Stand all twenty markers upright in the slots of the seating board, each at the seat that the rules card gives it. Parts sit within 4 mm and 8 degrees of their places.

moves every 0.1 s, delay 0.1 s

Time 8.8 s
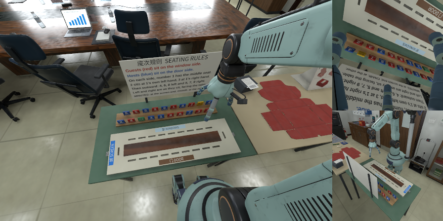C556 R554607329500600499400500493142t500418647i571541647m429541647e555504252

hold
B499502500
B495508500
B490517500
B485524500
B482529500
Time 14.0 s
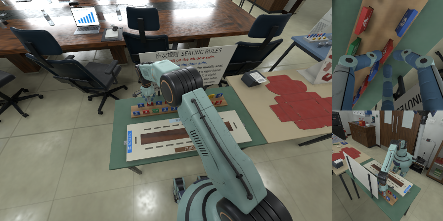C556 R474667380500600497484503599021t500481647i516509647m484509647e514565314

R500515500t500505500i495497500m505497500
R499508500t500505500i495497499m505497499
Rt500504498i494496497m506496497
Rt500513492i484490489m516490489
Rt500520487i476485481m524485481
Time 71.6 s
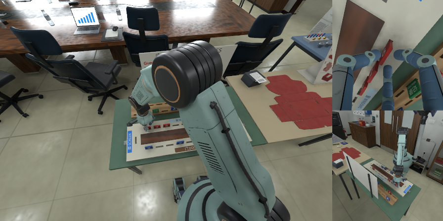C556 R474667333501600497486503599027t500478647i518510647m482511647e513537295

R485495544
R483501550
R483503551501499501500
R483503551
R483502549
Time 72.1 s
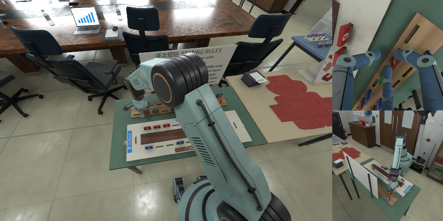C556 R466664356501600497485503599027t500478647i518511647m481511647e510550304

R484502544
R488502535
R492502523
R496501510
hold
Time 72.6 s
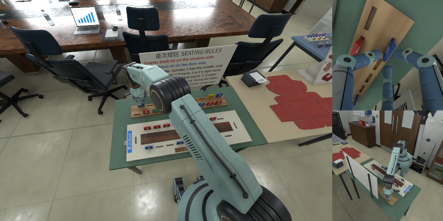C556 R459665377501600497485503599027t500478647i518511647m481511647e506572312

hold
hold
hold
R500506500
R500511500t500505500i496498500m504497500
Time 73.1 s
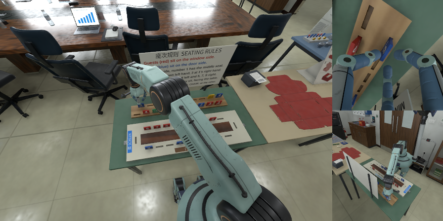C556 R458665378500600498485502599027t500478647i518511647m481511647e506573312

R500515501
R500514501t500505500i495497500m505497500
R500513500t500505500i495497500m505498500
R500510500t500505500i495497500m505498500
R500506500t500505500i495497500m505497500
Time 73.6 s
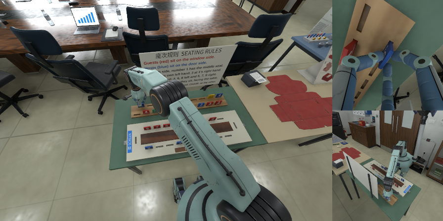C556 R458671378500600497485503599017t500483647i514508647m485508647e505577313

Rt500504498i495497497m505496497
Rt500513492i485490489m515490489
Rt500521487i477485481m523486481
Rt500521487i480486484m520486484
Rt500523486i480485483m519485484
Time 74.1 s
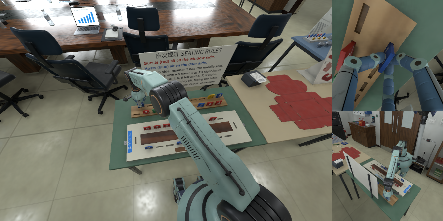C556 R458673378500600498485502599004t500487646i506506644m493506644e505578313

Ri480484483
Rm519484484
R500492500t500523485i481484483
R500478500
R502468495
R507467485t500522486i482483483m518483484
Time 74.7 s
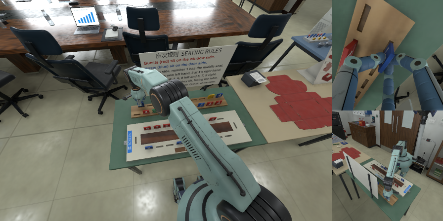C556 R458669378500600498485502599003t500488646i506505644m494506644e506575313

R513474472
R520486459
R524495452
R525499449t500523486i482482484m517483485
R525500449
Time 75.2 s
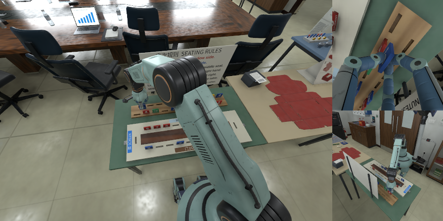C556 R466658361500600498485502599003t500487646i506505644m494505643e512548304

R525500449
R525500449
R525501449t500523485i483482484m516483485
R525501449
R524500449
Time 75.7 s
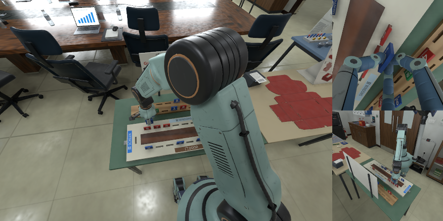C556 R480658333500600499485501599003t500487646i506505644m494505644e519530291

R524501450t500522486i478485481m522486481
R524505452
R520511460
R512518476
R505517489
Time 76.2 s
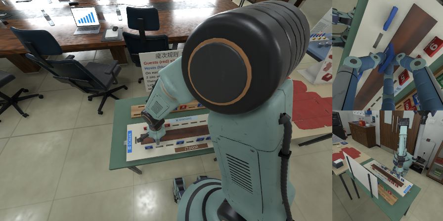C556 R492660307500600498485502599003t500488645i505505644m495506644e524521282

R501509496500499500500
hold
R500499500500500500500
hold
R500503499
